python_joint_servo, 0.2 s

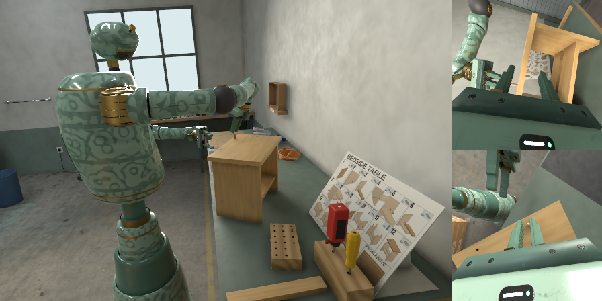R joints 90 9 -87 63 140 -97 141, 500 28 1147, -21 37 -90, 86 50 0, 15. L joints 15 43 -34 105 146 -52 13, 397 87 1090, 18 -98 0, 0 0 -100, 50. Torso joints 462. Base. Camera 73 -1051 1443, 31 89 -32, 93 -35 -7
right.servo_j([1.576, 0.160, -1.525, 1.091, 2.444, -1.701, 2.463])
right.gripper.move(0.015)
left.servo_j([0.266, 0.744, -0.601, 1.827, 2.549, -0.907, 0.232])
left.gripper.move(0.050)
torso.move(0.462)
base.move(0.000, 0.000, 0.000)

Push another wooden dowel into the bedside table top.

right.servo_j([1.577, 0.159, -1.525, 1.091, 2.445, -1.702, 2.464])
